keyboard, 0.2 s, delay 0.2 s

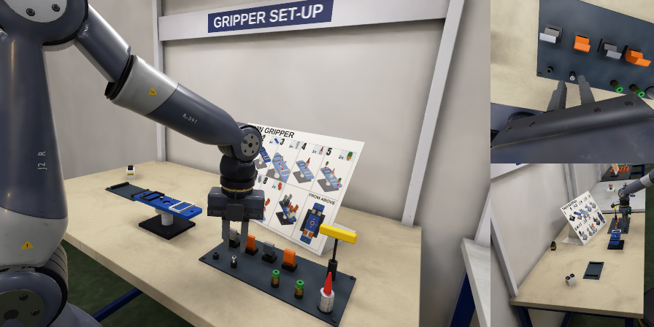R -7 315 509, 0 100 1, 100 0 -5, 24. Base. Camera 373, 1 26 97, 100 -5 0

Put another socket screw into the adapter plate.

> f10
